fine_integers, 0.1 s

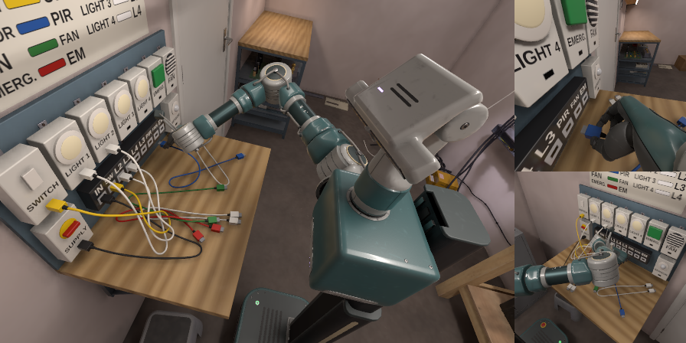R 623 -331 127, 62 -2 -78, -3 -100 -1, 7, tips 15 31 124, 15 62 125, 7 45 63, -10 42 56, -22 42 51. Base. Camera 253 312 738, 3 -71 -71, -97 -19 15
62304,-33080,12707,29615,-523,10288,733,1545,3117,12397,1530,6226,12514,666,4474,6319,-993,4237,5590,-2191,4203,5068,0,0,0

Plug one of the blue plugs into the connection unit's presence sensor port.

63750,-32981,12477,29678,-235,10376,0,1995,6650,10713,2250,2858,10733,662,4483,6323,-1005,4256,5578,-2138,4159,5096,16,0,3
